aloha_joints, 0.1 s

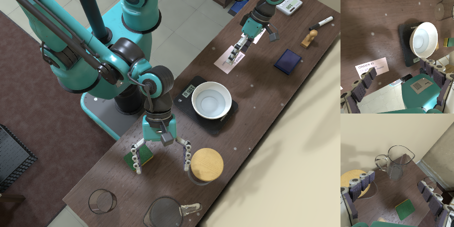R joints -6 1 122 -38 64 62, 545 -257 1043, 49 -51 -71, -72 -69 0, 116. L joints 21 18 129 23 98 -19, 472 244 939, 0 -42 -91, 0 -91 42, 116. Torso joints 100. Camera 625 -315 1760, -22 26 -94, 76 65 0
[0.364, 0.316, 2.254, 0.403, 1.714, -0.337, 1.00, -0.112, 0.020, 2.134, -0.670, 1.122, 1.082, 1.00, 0.100]

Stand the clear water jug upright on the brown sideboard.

done
